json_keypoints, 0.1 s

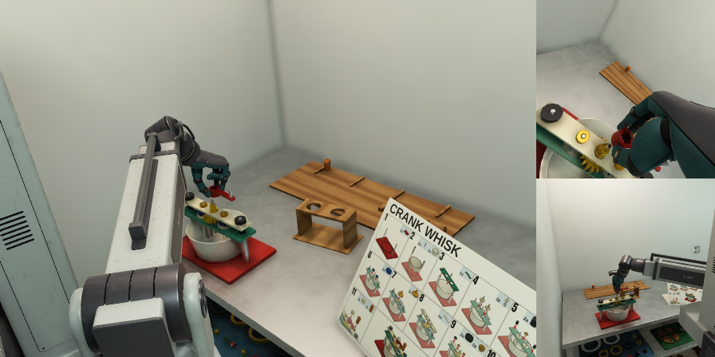R 390 493 1054, 1 0 -100, 97 23 1, 21, tips 15 30 122, 23 65 123, 6 67 122, -8 29 64, -17 31 57. Base. Camera -60 -632 1701, 42 78 -47, 84 -53 -11
{"arm": {"points": [388.9, 492.6, 1173.9, 370.0, 488.2, 1053.8, 409.7, 497.4, 1054.1], "thumb": [15.0, 30.3, 122.1], "index": [23.4, 65.3, 122.7], "middle": [5.8, 66.9, 122.4], "ring": [-8.0, 28.6, 64.2], "little": [-17.1, 31.2, 56.6]}, "base": [0.0, 0.0, 0.000]}

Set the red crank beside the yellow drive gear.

{"arm": {"points": [388.7, 492.9, 1171.5, 376.3, 489.9, 1051.5, 401.3, 495.9, 1051.5], "thumb": [16.3, 42.0, 118.8], "index": [22.2, 58.2, 121.1], "middle": [5.8, 61.8, 120.6], "ring": [-8.6, 29.0, 63.3], "little": [-16.3, 30.7, 57.9]}, "base": [0.0, -0.2, 0.000]}
